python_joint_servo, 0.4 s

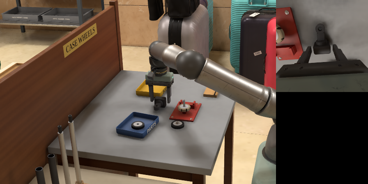R joints -19 58 -73 88 57 77 30, 568 -217 33, 0 0 -100, 100 0 0, 64. Torso joints 379. Base. Camera 29 1478 885, 32 -85 -42, -94 -33 -6
arm.servo_j([-0.339, 1.021, -1.276, 1.537, 0.992, 1.336, 0.523])
arm.gripper.move(0.064)
torso.move(0.379)
base.move(0.000, 0.000, 0.000)

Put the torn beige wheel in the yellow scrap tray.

arm.servo_j([-0.393, 0.944, -1.352, 1.558, 0.928, 1.399, 0.531])
arm.gripper.move(0.067)
